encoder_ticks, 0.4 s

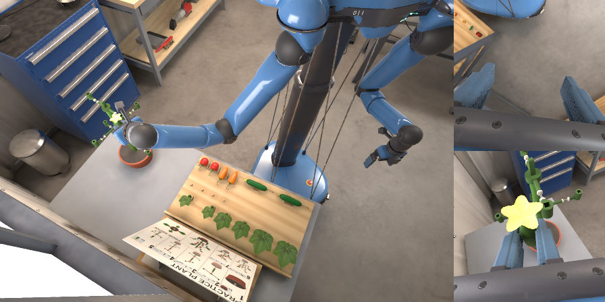R joints 66 36 94 -53 -99 -131, 152 -808 426, -61 -56 -56, -67 74 -1, 22. L joints 0 -24 136 0 -112 0, 275 216 164, 0 0 -100, 0 100 0, 94. Torso joints 765. Base. Camera 703 -471 1158, -49 3 -87, 10 100 -2
2799,2459,3113,1449,923,552,22,2048,1774,3598,2047,774,2048,94,765,0,0,2048

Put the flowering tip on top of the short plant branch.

2889,2567,3013,1473,941,515,0,2048,1774,3598,2046,774,2048,94,765,0,0,2048
